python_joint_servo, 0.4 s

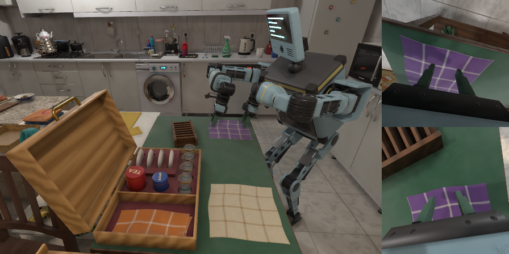R joints 133 37 -98 112 78 -90 -73, 531 -177 841, 27 -16 -95, -53 -85 -1, 50. L joints 131 6 -92 116 -102 82 -100, 390 -76 843, 25 -17 -95, 54 84 -1, 51. Torso joints 289. Base. Camera 1160 735 1386, -41 -78 -46, -88 47 -1
right.servo_j([2.326, 0.652, -1.710, 1.961, 1.361, -1.568, -1.274])
right.gripper.move(0.050)
left.servo_j([2.283, 0.103, -1.604, 2.033, -1.782, 1.437, -1.751])
left.gripper.move(0.051)
torso.move(0.289)
base.move(0.000, 0.000, 0.000)

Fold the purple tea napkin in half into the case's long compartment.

right.servo_j([2.296, 0.649, -1.738, 1.959, 1.324, -1.537, -1.262])
left.servo_j([2.248, 0.096, -1.645, 2.034, -1.833, 1.415, -1.735])
torso.move(0.291)
